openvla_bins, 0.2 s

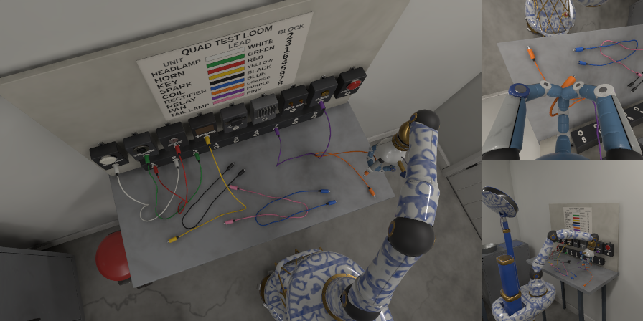R 439 26 1102, -25 51 82, -92 -38 -4, 0, tips 0 -9 133, 5 3 130, -8 6 134. Base. Camera 1225, 0 -32 -95

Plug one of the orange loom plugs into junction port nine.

123 115 132 126 135 156 23 128 130 126 125 126 125 131 126 124 128 128 128
